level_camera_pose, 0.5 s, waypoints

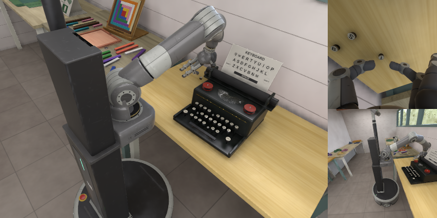R 273 745 1168, -8 99 12, -98 -6 -19, 35, tips 0 -30 158, 30 125 157, 0 28 160, -30 125 157. Base. Camera 784, 3 67 74, 100 -5 0
R568686542492599512402494481035t500500500i500500500m500500500r500500500 B500500500

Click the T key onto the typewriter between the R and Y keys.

R568687542492599513402494480035
